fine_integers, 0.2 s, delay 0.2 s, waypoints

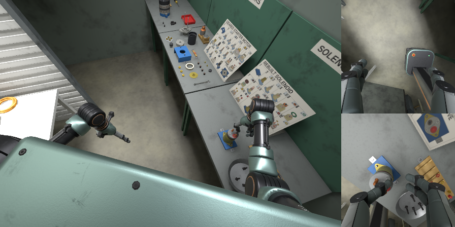R 510 -297 939, -2 -12 -99, -13 -98 12, 30, tips 0 -23 145, 12 24 147, -12 24 147. L 292 360 979, 0 0 -100, 0 -100 0, 126, tips 0 75 145, 12 -74 147, -12 -74 147. Base. Camera 114 19 1660, 49 12 -86, 25 -97 0
50959,-29657,93944,30112,-1967,-117,2958,0,-2289,14510,1151,2386,14694,-1151,2373,14689,29173,35995,97942,-31411,-32,-43,12610,0,7514,14545,1151,-7408,14653,-1152,-7408,14653,0,0,0

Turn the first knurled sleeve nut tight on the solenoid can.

49445,-28844,93704,27163,-13232,-865,3750,0,-3104,14797,1151,2395,14688,-1152,2382,14683,29330,35875,97945,-31384,-34,-34,12610,0,7515,14544,1152,-7410,14652,-1151,-7410,14652,-52,-16,0
